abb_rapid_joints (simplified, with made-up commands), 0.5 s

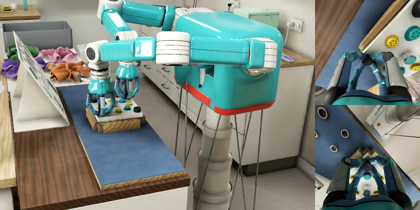R joints 96 41 -86 115 96 -76 4, 365 -81 81, -1 0 -100, 4 100 0, 17, tips 0 -15 121, 15 0 121, 0 15 121, -15 0 121. L joints 100 27 -91 74 -74 77 -33, 500 38 83, -1 -1 -100, -13 -99 1, 17, tips 0 15 121, 15 0 121, 0 -16 121, -16 0 121. Torso joints 449. Base. Camera 847 1300 656, -37 -84 -39, -92 39 3
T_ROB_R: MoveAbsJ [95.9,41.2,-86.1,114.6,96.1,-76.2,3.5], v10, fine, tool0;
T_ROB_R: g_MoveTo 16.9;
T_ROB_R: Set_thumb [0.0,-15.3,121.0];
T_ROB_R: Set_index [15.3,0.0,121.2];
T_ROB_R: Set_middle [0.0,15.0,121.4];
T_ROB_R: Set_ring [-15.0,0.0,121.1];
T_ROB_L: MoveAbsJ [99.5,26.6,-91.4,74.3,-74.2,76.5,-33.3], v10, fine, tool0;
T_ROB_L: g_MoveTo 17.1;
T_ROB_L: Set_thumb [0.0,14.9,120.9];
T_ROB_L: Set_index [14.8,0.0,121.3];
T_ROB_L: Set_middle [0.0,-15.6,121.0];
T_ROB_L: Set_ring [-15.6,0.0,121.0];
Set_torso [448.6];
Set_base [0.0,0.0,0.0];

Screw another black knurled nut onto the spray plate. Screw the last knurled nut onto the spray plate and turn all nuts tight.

T_ROB_R: MoveAbsJ [99.0,41.3,-89.3,114.7,97.9,-73.5,62.0], v30, fine, tool0;
T_ROB_R: g_MoveTo 2.0;
T_ROB_R: Set_thumb [0.0,9.5,104.1];
T_ROB_R: Set_index [-18.7,0.0,94.2];
T_ROB_R: Set_middle [0.0,-19.0,93.4];
T_ROB_R: Set_ring [18.0,0.0,94.1];
T_ROB_L: MoveAbsJ [97.1,27.1,-87.0,74.5,-77.9,79.4,-89.3], v40, fine, tool0;
T_ROB_L: g_MoveTo 2.5;
T_ROB_L: Set_thumb [0.0,-9.2,103.9];
T_ROB_L: Set_index [-18.6,0.0,93.6];
T_ROB_L: Set_middle [0.0,18.3,93.1];
T_ROB_L: Set_ring [18.3,0.0,93.5];
Set_base [0.1,0.0,0.0];
